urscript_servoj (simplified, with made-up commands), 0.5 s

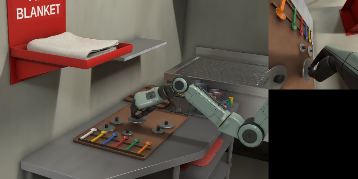R joints -60 22 99 8 -65 -59, 414 610 66, 59 26 -76, -29 95 9, 2, tips 20 41 148, 21 71 150, 8 53 79, -14 50 71. Torso joints 545. Base. Camera -1286 713 716, 95 -5 -30, -3 -100 5
servoj([-1.0528, 0.3925, 1.7215, 0.1419, -1.1379, -1.0211])
rq_move(251)
set_thumb([0.020, 0.041, 0.148])
set_index([0.021, 0.071, 0.150])
set_middle([0.008, 0.053, 0.079])
set_ring([-0.014, 0.050, 0.071])
set_torso([0.545])
set_base([0.000, 0.000, 0.0000])

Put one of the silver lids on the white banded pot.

servoj([-1.0183, 0.4215, 1.7813, 0.1667, -1.2295, -1.0363])
rq_move(255)
set_thumb([0.020, 0.050, 0.146])
set_index([0.022, 0.062, 0.147])
set_middle([0.008, 0.054, 0.076])
set_ring([-0.014, 0.051, 0.067])
set_base([0.000, 0.000, -0.0004])
